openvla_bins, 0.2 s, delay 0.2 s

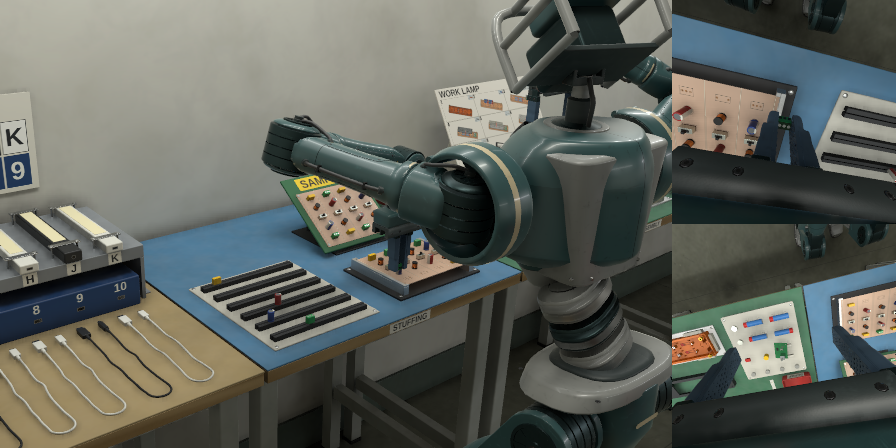R 453 -208 1726, -3 93 37, -77 21 -60, 110. L 124 79 1628, -4 93 36, -77 20 -61, 15. Base. Camera 732, 3 -93 -37

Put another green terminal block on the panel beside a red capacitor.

128 128 128 128 128 128 255 154 122 150 128 128 128 28 128 128 128
